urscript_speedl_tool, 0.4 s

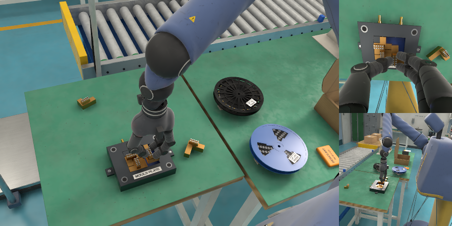R 17 723 484, 0 100 1, 92 0 40, 6, tips 0 -17 176, 15 11 178, -15 12 177. Camera 805, 7 75 65, 100 -10 0

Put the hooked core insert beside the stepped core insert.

speedl(in_tool([-0.005, 0.000, 0.008, -0.01, -0.02, 0.04]), a=5)
rq_move(255)
set_thumb([0.000, -0.003, 0.001])
set_index([0.000, -0.004, -0.001])
set_middle([0.000, 0.000, 0.000])
